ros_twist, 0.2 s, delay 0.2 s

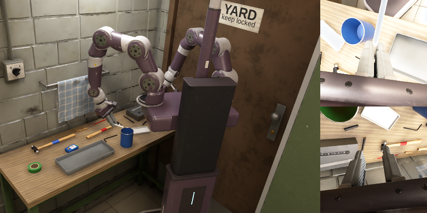R 401 61 196, 0 47 -88, -77 56 29, 32. L 190 340 175, -3 -46 -89, -54 75 -37, 8. Base. Camera -1143 556 1011, 84 -29 -47, -27 -96 11

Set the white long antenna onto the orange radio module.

right_twist: {linear: {x: -0.055, y: -0.017, z: 0.060}, angular: {x: 0.33, y: 0.49, z: -0.75}}
right_gripper: {position: 0.032}
left_twist: {linear: {x: 0.151, y: -0.212, z: 0.009}, angular: {x: -0.28, y: 0.61, z: 0.85}}
left_gripper: {position: 0.000}
cmd_vel: {linear: {x: 0.000, y: 0.000}, angular: {z: 0.00}}
